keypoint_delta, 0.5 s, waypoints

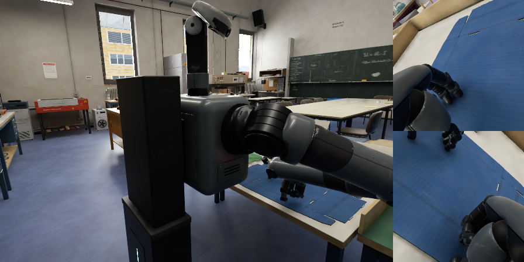R 363 473 781, -15 98 -10, 80 18 57, 1, tips 17 23 108, 24 36 73, 6 44 75, -13 40 67. L 407 474 1009, 0 100 1, -99 0 17, 65, tips 16 -6 124, 27 -88 125, 6 -88 124, -16 -89 121. Base. Camera 1292, -1 22 98, 100 2 0

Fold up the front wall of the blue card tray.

R469505518517504499516502514t499500500i500500500m500500500r500500499 L500507500494500501503501499t500501500i500500500m500500500r500500500 B500500500
